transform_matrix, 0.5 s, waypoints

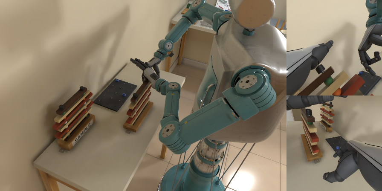R 370 -242 82, -17 47 -87, 94 34 0, 39, tips 15 10 124, 15 84 125, 7 43 74. L 421 -144 167, 57 -47 -68, -55 39 -74, 30, tips 55 -104 75, 27 -143 97, 4 -153 102. Camera 353 841 892, 4 -76 -65, -99 -10 6
right matrix: -0.293 0.940 -0.174 0.370 0.815 0.341 0.468 -0.242 0.500 -0.005 -0.866 0.082; gripper: 0.039; thumb: 0.015 0.010 0.124; index: 0.015 0.084 0.125; middle: 0.007 0.043 0.074
left matrix: -0.611 -0.551 0.568 0.421 -0.790 0.393 -0.470 -0.144 0.036 -0.736 -0.676 0.167; gripper: 0.030; thumb: 0.055 -0.104 0.075; index: 0.027 -0.143 0.097; middle: 0.004 -0.153 0.102

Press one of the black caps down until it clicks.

right matrix: -0.294 0.940 -0.175 0.370 0.815 0.342 0.468 -0.242 0.500 -0.005 -0.866 0.082; thumb: 0.015 0.009 0.124
left matrix: -0.604 -0.561 0.566 0.421 -0.796 0.389 -0.464 -0.143 0.040 -0.731 -0.682 0.149; thumb: 0.056 -0.103 0.075; middle: 0.004 -0.154 0.102
